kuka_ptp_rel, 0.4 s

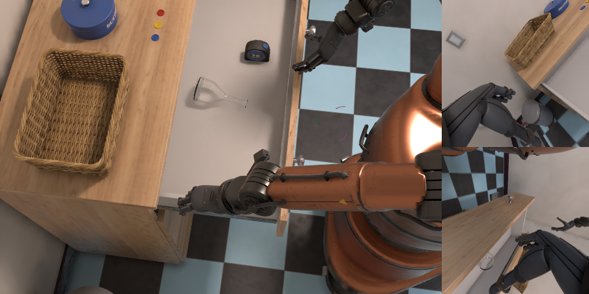R joints 6 36 -36 145 -67 -63 -73, 376 -229 186, 77 -12 -63, 11 99 -6, 81, tips 12 -11 103, 17 89 104, 3 90 105, -11 90 103. L joints -5 23 -11 107 -41 13 26, 543 231 317, 0 0 -100, -100 0 0, 81, tips 13 10 103, 18 -89 104, 3 -89 105, -11 -90 102. Torso joints 111. Camera 434 521 1361, 9 -37 -92, -99 -14 -4

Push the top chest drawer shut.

R: PTP_REL {A1 14.18, A2 14.04, A3 0.30, A4 -4.29, A5 -9.56, A6 -11.19, A7 -10.60}
L: PTP_REL {A1 0.06, A2 -0.09, A3 -0.02, A4 0.14, A5 -0.02, A6 -0.11, A7 -0.03}
